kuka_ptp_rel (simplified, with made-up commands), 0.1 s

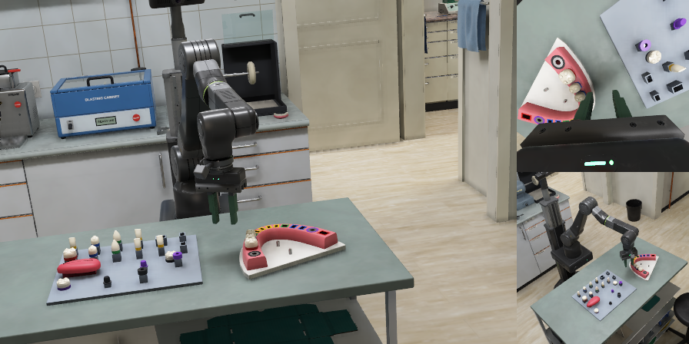R joints -13 42 57 0 81 37, 658 73 979, 0 0 -100, -41 -91 0, 35. Torso joints 377. Base. Camera 2191 45 1567, -95 7 -30, 10 99 -8

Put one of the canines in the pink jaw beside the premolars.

PTP_REL {A1 1.68, A2 -0.58, A3 0.88, A4 0.05, A5 -0.31, A6 2.41}
